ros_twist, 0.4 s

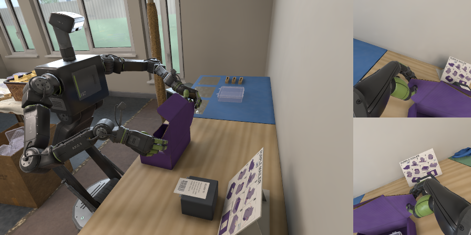R 600 -171 185, 35 76 -55, 91 -42 -1, 15, tips 15 33 124, 23 63 125, 6 63 125, -10 40 66, -21 39 59. L 606 176 187, 38 -75 -55, -89 -45 0, 11, tips 15 -36 123, 23 -61 125, 6 -62 125, -10 -40 65, -21 -39 59. Base. Camera 971 -785 658, -39 80 -46, 91 40 -8

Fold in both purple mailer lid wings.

right_twist: {linear: {x: 0.000, y: 0.001, z: 0.002}, angular: {x: 0.00, y: 0.00, z: 0.00}}
right_gripper: {position: 0.009}
right_thumb: {thumb_x: 0.001, thumb_y: 0.004, thumb_z: 0.001}
right_index: {index_x: 0.000, index_y: -0.012, index_z: 0.001}
right_middle: {middle_x: 0.000, middle_y: -0.013, middle_z: 0.001}
right_ring: {ring_x: 0.000, ring_y: 0.000, ring_z: 0.003}
right_little: {little_x: 0.000, little_y: 0.000, little_z: 0.000}
left_twist: {linear: {x: -0.001, y: 0.000, z: 0.000}, angular: {x: 0.00, y: 0.00, z: 0.00}}
left_gripper: {position: 0.007}
left_thumb: {thumb_x: -0.001, thumb_y: -0.001, thumb_z: 0.005}
left_index: {index_x: 0.000, index_y: 0.009, index_z: 0.002}
left_middle: {middle_x: 0.000, middle_y: 0.009, middle_z: 0.002}
left_ring: {ring_x: 0.000, ring_y: 0.000, ring_z: 0.005}
left_little: {little_x: 0.000, little_y: 0.000, little_z: 0.003}
cmd_vel: {linear: {x: 0.000, y: 0.000}, angular: {z: 0.000}}
